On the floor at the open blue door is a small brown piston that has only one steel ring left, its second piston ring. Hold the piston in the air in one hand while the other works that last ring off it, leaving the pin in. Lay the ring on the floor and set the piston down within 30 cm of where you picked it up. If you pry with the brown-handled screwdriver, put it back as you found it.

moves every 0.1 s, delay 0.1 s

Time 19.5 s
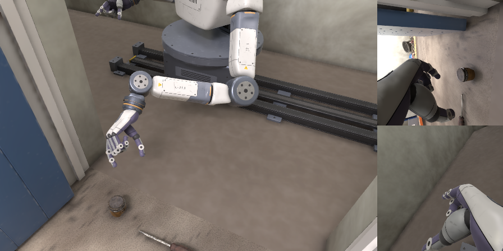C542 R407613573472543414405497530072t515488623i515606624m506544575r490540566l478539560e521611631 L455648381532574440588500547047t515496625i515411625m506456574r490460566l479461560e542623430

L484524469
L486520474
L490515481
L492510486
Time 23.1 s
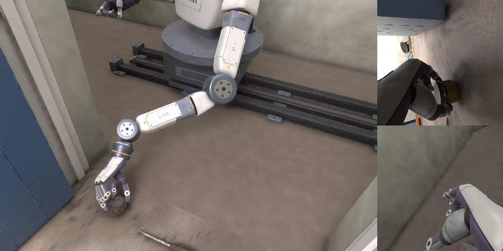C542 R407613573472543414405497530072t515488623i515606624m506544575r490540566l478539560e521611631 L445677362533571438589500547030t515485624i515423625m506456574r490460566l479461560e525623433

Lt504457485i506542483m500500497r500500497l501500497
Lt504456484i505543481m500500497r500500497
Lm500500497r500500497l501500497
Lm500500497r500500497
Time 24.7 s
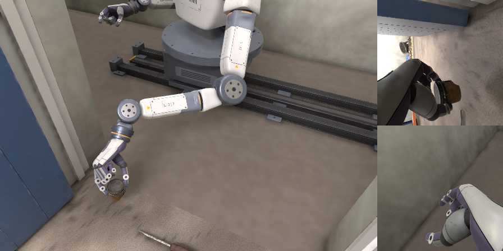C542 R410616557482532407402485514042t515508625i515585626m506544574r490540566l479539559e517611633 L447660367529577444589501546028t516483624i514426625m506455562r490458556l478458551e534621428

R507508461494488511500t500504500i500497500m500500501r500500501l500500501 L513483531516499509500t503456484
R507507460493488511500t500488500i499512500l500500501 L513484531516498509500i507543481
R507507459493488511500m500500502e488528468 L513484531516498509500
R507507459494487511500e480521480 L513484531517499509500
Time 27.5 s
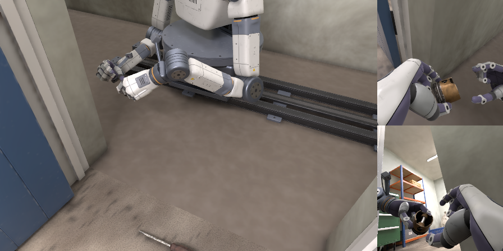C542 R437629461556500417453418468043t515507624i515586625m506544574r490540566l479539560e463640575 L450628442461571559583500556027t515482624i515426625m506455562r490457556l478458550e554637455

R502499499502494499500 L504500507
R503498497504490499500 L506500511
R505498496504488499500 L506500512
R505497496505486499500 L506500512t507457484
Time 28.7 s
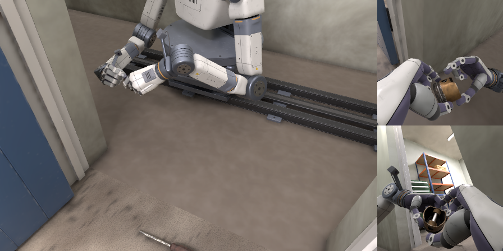C542 R448627455583507445468425441043t515507624i515586625m506544574r490540566l479539560e448635567 L454628449461571559583500556027t518483624i515426625m506455562r490457556l478458550e559638460

R506501495
hold
hold
hold
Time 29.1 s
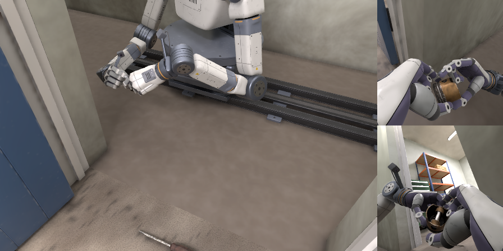C542 R451628454583508445468425442043t515507624i515586625m506544574r490540566l479539560e449635566 L454628449461571559583500556027t517482624i515426625m506455562r490457556l478458550e559638460

R501500500t500506500i500494500
hold
R501499500t500506500i500494500
Rt500504500i500495500
Rt500504500i500495500
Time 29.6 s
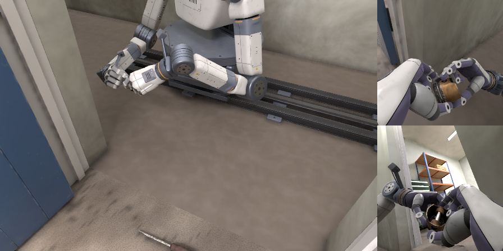C542 R451627454583508445468425442034t515513624i515579625m506544574r490540566l479539560e449635566 L454628449461571559583500556027t517482624i515426625m506455562r490457556l478458550e559638460

Ri500495500
Rt500504500i500496500
Rt500504500i500496500 Lt503457484
Rt500504500i500501500
Rt500504500
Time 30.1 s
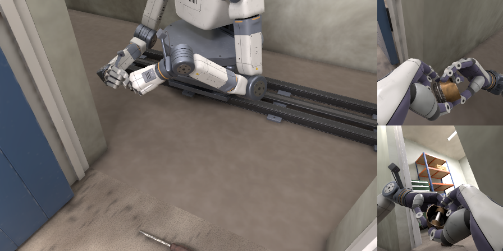C542 R451627454583508445468425442026t515518624i515574625m506544574r490540566l479539560e450635566 L454628449461571559583500556027t516483624i515426625m506455562r490457556l478458550e559638460

Rt500504500
Rt500499500i500499500
Rt501515497i502483497m500500499r500500498l500500499
Rt503532490i504468490m500500497r500500497l500500497
Rt504542483i506460483m500500497l501500497
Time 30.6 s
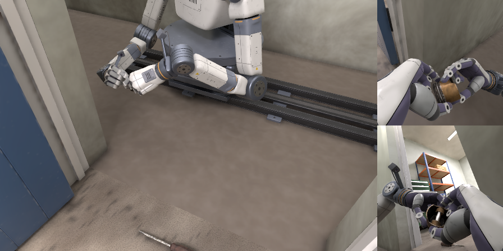C542 R451627454583508445468425442021t515522624i515572625m506544573r490540565l479539559e450635566 L454628449461571559583500555027t516482624i515426625m506455562r490457556l478458550e559638460

Rt503534488i505467488m500500497r500500497
R500500500t502525492i504475492m500500497r500500497l501501497
Rt502522494i504478494m500500497r500500497
Rm500500497r500500497l500500498
Rt502525492i503474492m500500497r500500497l500500498
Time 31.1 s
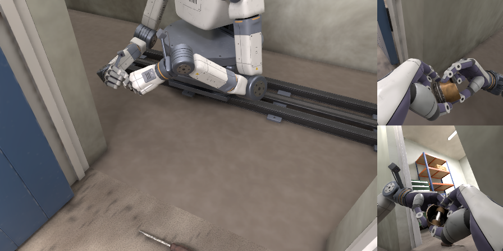C542 R451628454583508445468425441020t515523624i516572625m506544569r490540561l479540555e450635566 L454628449461571559583500555027t515482624i515426625m506455562r490457556l478458550e559638460

Rt502530490i504470490m500500497l500500498
Rm500500497r500501498l500501498
Ri504470489
Rt503533488i504467487m500501498r499501499l500501499 L501501499
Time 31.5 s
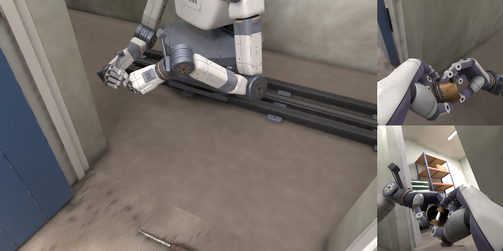C542 R451628454583508445468425441019t515523624i516572625m506544565r491540558l479540552e450635566 L454628449461571559583500556027t515482624i515426625m506455562r490457556l478458550e559638460

Rt503536486i506465486r499501499 L503502496
Rt503538485i503463484l500501499 L505504493
Rt503540483i499461482r500501499 L505506491
R498499502500500500500r500501499 L505505490
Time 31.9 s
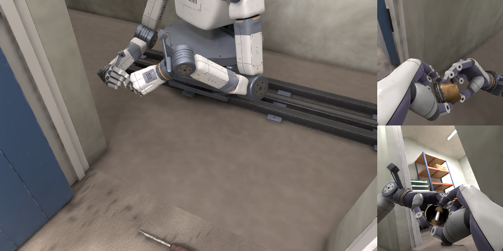C542 R451628453583508445468426441020t515523624i517571625m506545563r490541557l478541551e450635566 L454628449460570559583501555027t516483624i516427625m506455562r490457556l478458550e560638460

Rt506540483r500502499 L506505489
L506504489
R495497504
L504503492
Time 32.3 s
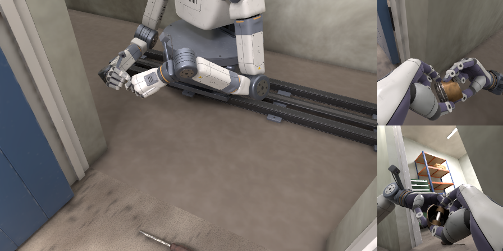C542 R452628453583508445468426441019t514524624i515572625m506545563r490543556l478542551e450635565 L456629447460570559584501555028t521484625i517427625m506455562r490457556l478458550e561638460

hold
hold
L504504491
L505505489
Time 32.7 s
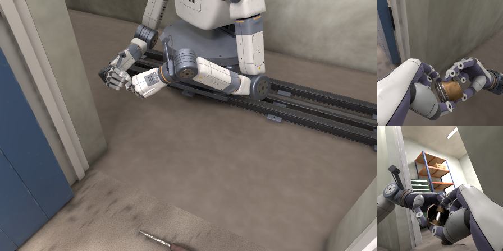C542 R452628453583508445468426441019t514524624i515572625m506545563r490543556l478542551e450635565 L456629447460570559584501555028t521484625i517427625m506455562r490457556l478458550e562637460

L506505488
L506505487
hold
hold
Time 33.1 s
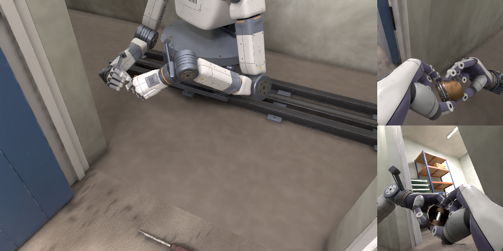C542 R453629452583508445468426440019t514524624i515572625m506545563r490543556l478542551e450635565 L456630446460570560584501555028t523484625i518427625m506455562r490457556l478458550e562637460

hold
L506505488
L506506486
L506505486
hold
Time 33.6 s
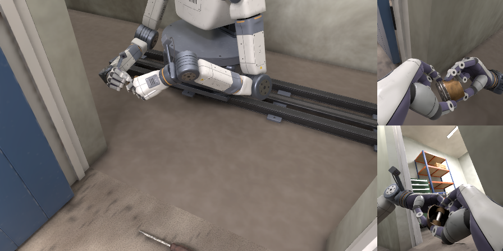C542 R453629452583508445468427440020t513524624i515573625m506545563r490543556l478542551e450635565 L457630446460570560584501554028t525484624i518427625m506455562r490457556l478458550e563637460

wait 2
L506506487
L507506485
hold
Lt494456484
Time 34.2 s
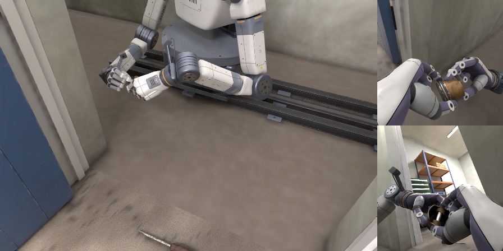C542 R453629452583508445468427440020t513524624i514573625m506545563r490543556l478542551e451635565 L457630445460570560584501554028t526484624i518427625m506455562r490457556l478458550e563637459

hold
hold
L507506485
L507507484
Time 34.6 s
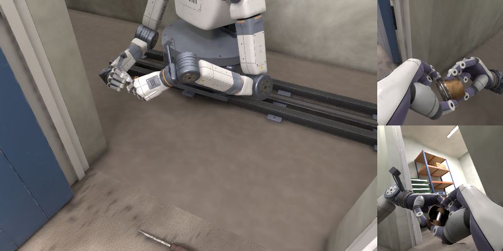C542 R453629452583508445468427440020t513524624i514573625m506545563r490543556l478542551e451635565 L457631445460570560584501554028t528484624i518428625m506455562r490457556l478458550e564637459

L507507484
hold
hold
hold
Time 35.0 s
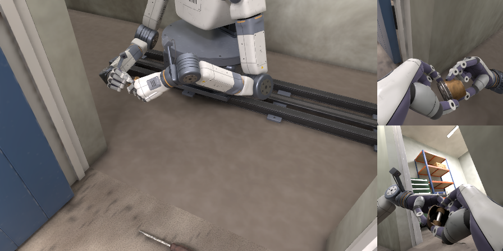C542 R453629452583508446468427440020t513524624i515573625m506545563r490543556l478542551e451635565 L458631444460570559584501555028t530484624i518428625m506455562r490457556l478458550e564637459

Lt498468485i504524488
Rt505535486i504464485 Li503519491
Rt504533487i504466486 Lt493507505i497485509m500501512r500503510l501503509
Ri504466487 Lt493505504i497487507
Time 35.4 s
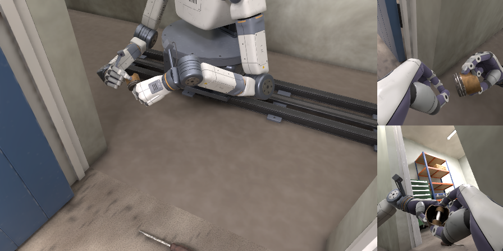C542 R451628454583508445468426441019t514524624i517572625m506545563r490543556l478542551e449635566 L459632441461571559583500555000t522461620i518453618m506455562r490457556l478458550e565636458

Lt494501503i498491505
Lt498496501i500501501
Lt500494500i501504500
Lt500494500i500505500
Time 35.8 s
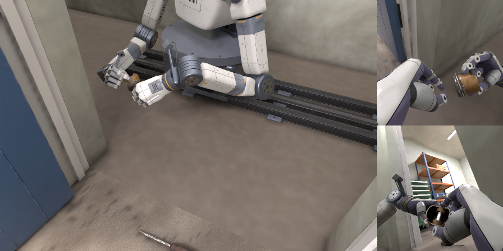C542 R451627454583508445468426441019t514524624i514572625m506545563r490543556l478542551e450635566 L459632441461571559583500555000t515463625i516442626m506456574r490460566l479461559e565636458

Li500505500
Lt501492498i501507498
Lt503475489i505524488m500500498r500499498l500499498
Rt503534487 Lt503472487i505527486m500500497r500500497l501500497
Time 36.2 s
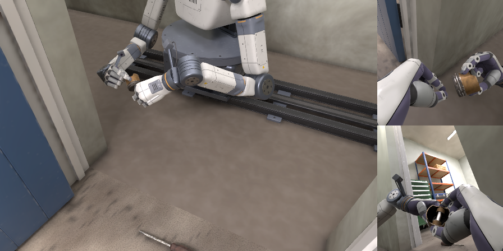C542 R451628454583508445468426441019t514524624i514572625m506545563r490543556l478542551e450635566 L459632441461571559583500555000t515458625i516447626m506456574r490460566l479461559e565636458

Lt502481492i503517492m500500497r500500497l501499497
Lt502487494i502512495m500500498r500500498
Lt501501498i500499499m500501500r500499500l500499500
Lt500523501i497479502m500500502r500500502l500500502
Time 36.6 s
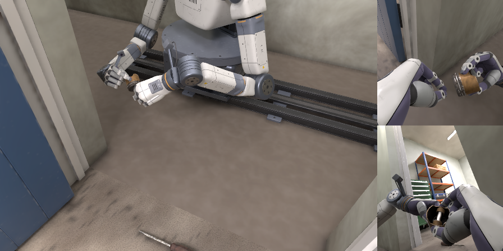C542 R451627454583508445468426441019t512524623i514572625m506545563r490543556l478542551e450635566 L459632441461571559583500555000t514456624i518448625m506456571r490460562l479460556e565636458

Lt500535501i498467501m500500503
Lt500532500i498470500r500500502
Lt500518499r500500502l500500502
Lt500506499i500495499m500500501
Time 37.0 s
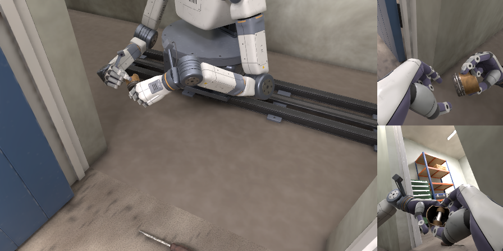C542 R451627454583508445468426441019t512524623i514572625m506545563r490543556l478542551e450635566 L459632441461571559583500555035t515487625i515418627m506456573r490460564l479460558e565636458

Ll500501501
Li500501500
hold
hold
Lt500499501
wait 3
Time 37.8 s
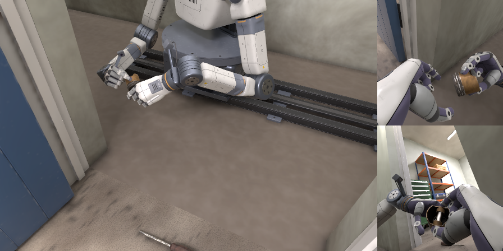C542 R451627454583508445468426441019t512524623i515572625m506545563r490543556l478542551e450635566 L459632441461571559583500555042t515492625i515414626m506456574r490460566l479461560e565636458

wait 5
L500500500501500501500
L498500502503501503500
L496500504505503505500
L494499506508505508500
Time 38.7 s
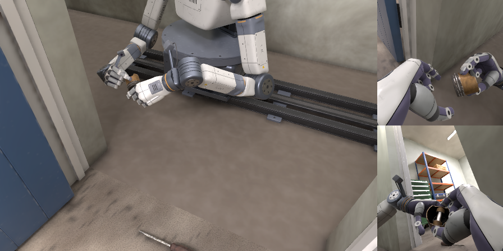C542 R451627454583508445468426441019t512524623i515572625m506545563r490543556l478542551e450635566 L459632441459568561584501555042t515492625i515414626m506456574r490460566l479461560e565636459

L492498507510506510500
L491497508510506510500
L492497509509505508500
L494496509506503505500
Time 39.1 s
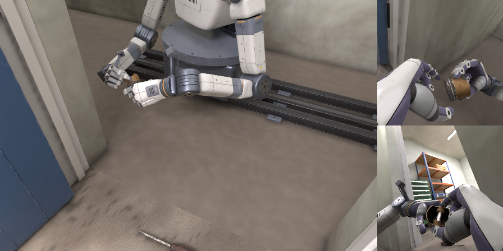C542 R451627454583508445468426441019t512524623i515572625m506545563r490543556l478542551e450635566 L455631445457554572588506548042t515492625i515414626m506456574r490460566l479461560e563638461

L496496508
L497496506
L498498504
hold
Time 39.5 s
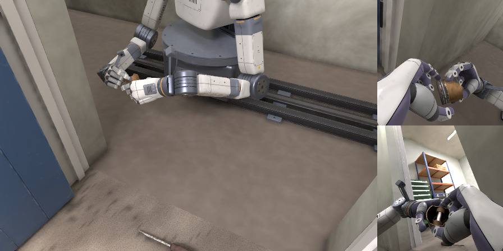C542 R451627454583508445468426441019t512524623i515572625m506545563r490543556l478542551e450635566 L454629448457550575588506547042t515492625i515414626m506456574r490460566l479461560e561638462

hold
Lt500502500i500499500
Lt500498500i500503500
L500500500500501500500
hold
Lt500498500i500504500
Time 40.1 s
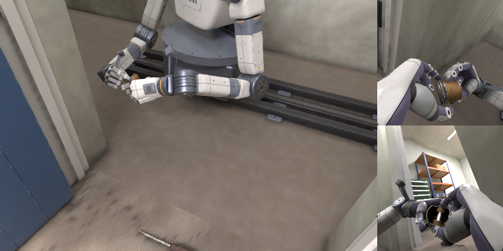C542 R451627454583508445468426441019t512524623i515572625m506545563r490543556l478542551e450635566 L454629448457550575589506546040t515491625i515416626m506456574r490460566l479461560e561638462

Lt500498500
Lt500497500i500504500
Lt500497500i500505500
Lt500497500i500505500
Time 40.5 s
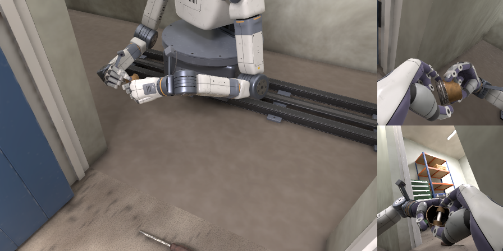C542 R451627454583508445468426441019t512524623i515572625m506545563r490543556l478542551e450635566 L454629448457550575589506546036t515489625i515420626m506456574r490460566l479461560e561638462

Lt500497500i500500499
Lt500496500
Lt500501500i500501500
Lt501498500i501507500m500500499r500500499l500500499
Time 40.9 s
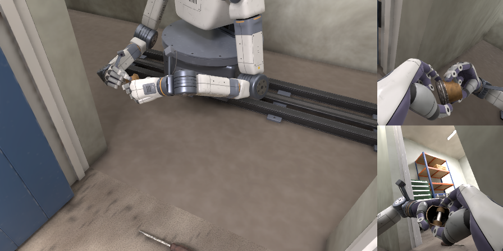C542 R451627454583508445468426441019t511524623i515572625m506545563r490543556l478542551e450635566 L453629448457550575589506546032t514486625i515421625m506456574r490460566l479461560e561638462

Lm500500497r500500497l500500498
Lt500496499l500500497
Lt500495499m500500497r500500497
Lm500500497l500499498
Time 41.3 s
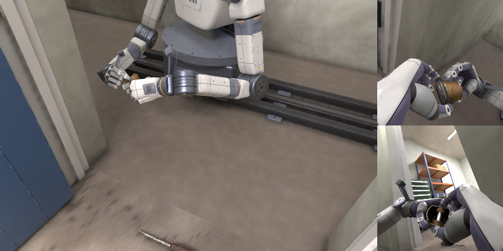C542 R451627454583508445468426441019t511524623i515572625m506545563r490543556l478542551e450635566 L453629448457550575589506546031t515486624i516423626m506456572r490460563l479461557e561638462

Lt500496500r499499498
Lt500492499i500509499m500500498l500499499
L500499500t501487499i501514498m500500497r500499498l500499498
Lt501485498i501515497m500500497r500499497
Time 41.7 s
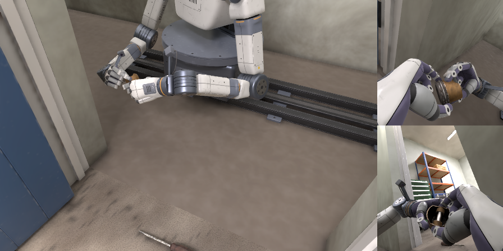C542 R451628454583508445468426441019t511524623i515572625m506545563r490543556l478542551e450635566 L453629448457550575589506546030t515485624i515424626m506456568r490459561l478460555e561638462

Lt501484498i501515497m500500497l501499498
L500500500i501515497m500500497r500499497l501499498
Ll500499498
Lm500499498r500499498
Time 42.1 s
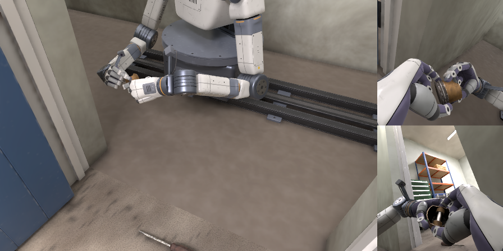C542 R451627454583508445468426441019t511524623i515572625m506545563r490543556l478542551e450635566 L453629448457550575589506546030t515485624i515425625m506456564r490458558l479459553e561638462

hold
Rt506535486i506464486
Rt506539483i506461482
Ri507461483
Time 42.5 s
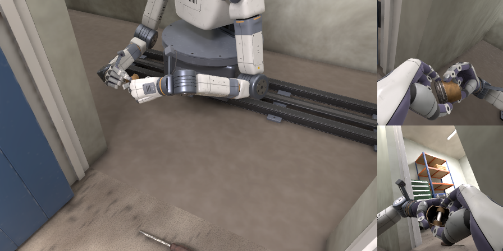C542 R451627454583508445468426441019t511524623i514572625m506545563r490543556l478542551e450635566 L453629448457550575589506546029t516484624i515425625m506455563r490457556l478458552e561638462

Lt500483497i502518497
L501500499t501473494i503527493
Lt501472493i504529492
Lt501472493l500500499
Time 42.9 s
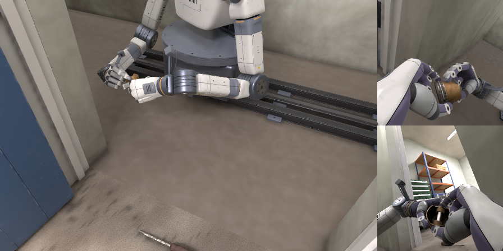C542 R451628454583507445468426441019t511524623i515572625m506545563r490543556l478542551e450635566 L453629448457550575589507546028t516483624i515425625m506455563r490457556l478458552e561638462

hold
L501500499
hold
L501500499
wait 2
L501500499t503461487i503540484
L501500499500499500500t504458485i504543482
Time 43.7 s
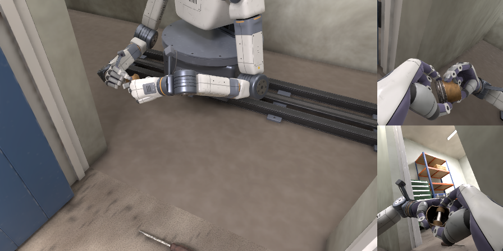C542 R451627454583507445468426441019t511524623i516572625m506545563r490543556l478542551e450635566 L453629448457550575589506546028t515482624i517425626m506455563r490457556l478458551e561638462

Lt504458484i504543481
hold
Rt508539484 L501500498
hold
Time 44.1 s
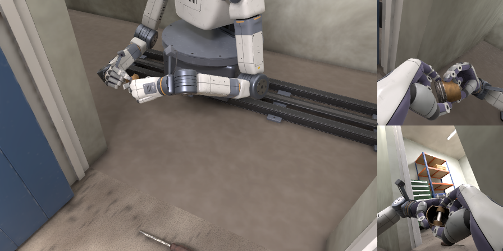C542 R451628453583507445468426441019t511524623i515572625m506545563r490543556l478542551e450635566 L453629448456550575588507547027t515481624i516425625m506455563r490457556l478458551e561638463

hold
L501501497t503465489i505537487
Lt502471492i504532490
L502502496t501474493i505528492
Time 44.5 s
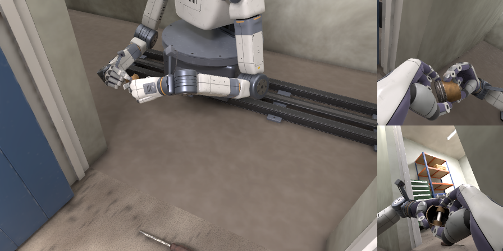C542 R451628453583508445468426441019t512524623i515572625m506545563r490543556l478542551e450635566 L454629448457550575588507547027t516482624i514425625m506455563r490457556l478458551e561638463

L502502496t500476494i505525493
L502502496t499479495i502524494
L502501495t498480496i501522495
Lt498481496i501521495
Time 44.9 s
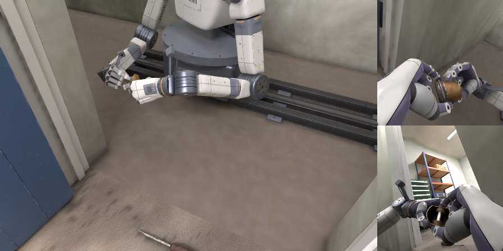C542 R451628453583508445468426441019t512524623i515572625m506545563r490543556l478542551e450635566 L454629448457550575588507547028t517483624i516425625m506455563r490457556l478458551e562638463

Lt498481496i502520495
Lt498482497i502519496
hold
hold
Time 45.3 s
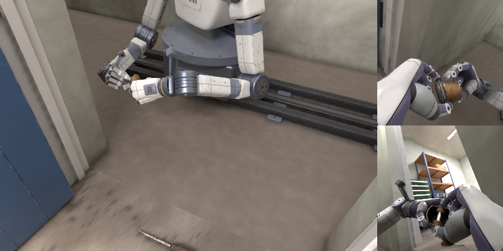C542 R452628453583508445468426441019t511524623i515572625m506545563r490543556l478542551e450635566 L454629448457550575588507547029t517484624i516425625m506455563r490457556l478458551e562638463

L502502495t498483497i501518496
L503503494
Lt497483497
L502502495500500499500
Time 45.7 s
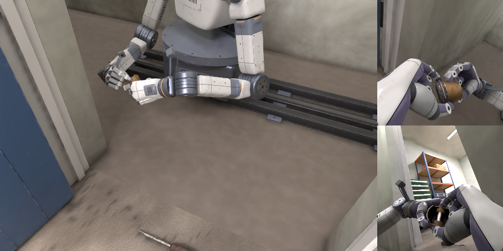C542 R452628453583508445468426441019t511524623i515572625m506545563r490543556l478542551e450635566 L454630447457550575588507547029t517484625i516425625m506455563r490457556l478458551e562638463

hold
hold
Rt509539483 L503502494
L503503493
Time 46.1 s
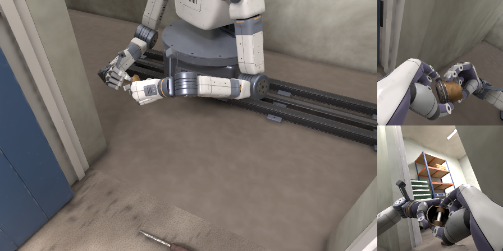C542 R452628453583508445468426441019t511524623i515572625m506545563r490543556l478542551e450635566 L454630447457549576588506546029t517484625i516425625m506455563r490457556l478458551e562638462

hold
hold
hold
Lt498481496i502517496
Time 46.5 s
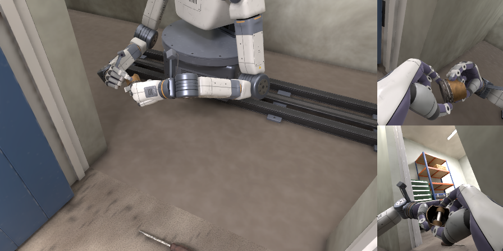C542 R451628453583508445468426441019t512524623i515572625m506545563r490543556l478542551e450635566 L455630446457550575588506546028t516483625i516427625m506455563r490457556l478458551e562638462

hold
L501500499t499491499i501509499
L500499500t500501500i499500500
L500499501t500503500i499498500
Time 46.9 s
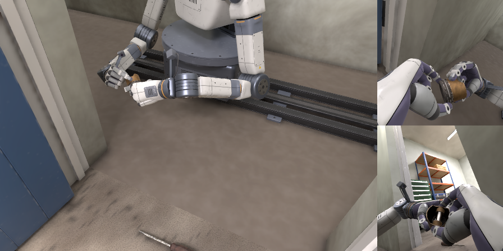C542 R451628453583507445468426441019t512524623i515572625m506545563r490543556l478542551e450635566 L455630446457550575588506547028t516483624i516426625m506455563r490457556l478458551e562638462

Lt500504500i500497500
L502502496t499510500i500490500m500501503r500501502l500501501
L506507487501500500500t500512500i500485500m500501507r500502504l501503503
L508511482504500501500t500509500i500488500m500502507r500501503l500501504
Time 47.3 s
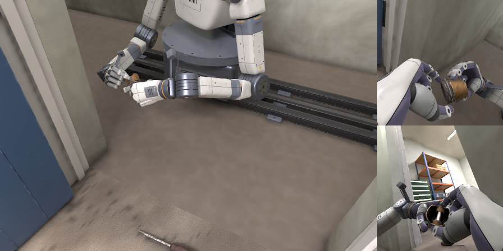C542 R451627454583508445468426441019t513524623i515572625m506545563r490543556l478542551e450635566 L455631445457550575588506547039t515491625i515418626m506456565r490458557l478459551e562638462

L508511483510501501500m500500506r500501506l501501503
L505509488514501500500t500501500i500499500m500500504r500501505l500499504
L502505493517501500500m500499503r500501505l501501504
L500503497518501501500m500500502r500500502l501501504
